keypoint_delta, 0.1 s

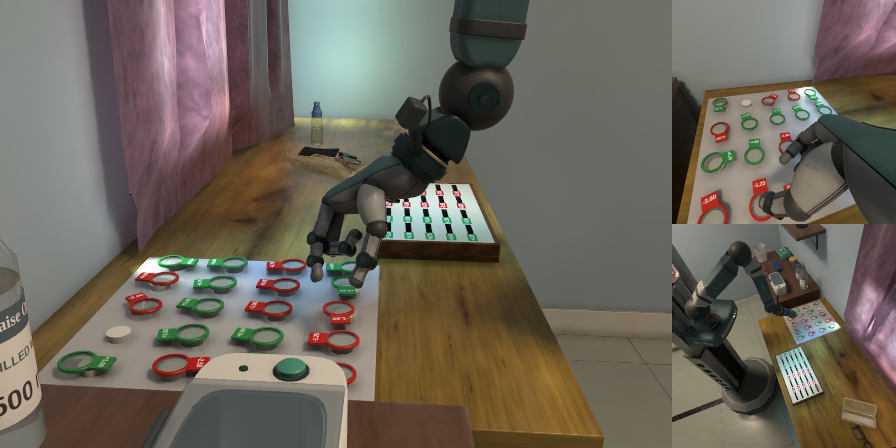R 2 270 619, -24 82 -51, -73 19 66, 26, tips 15 19 124, 15 75 126, 6 43 74. Base. Camera 354, 0 33 94, 100 0 0

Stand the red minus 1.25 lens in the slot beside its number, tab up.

R496524487501501501506499493t500500500i500500500m500500500
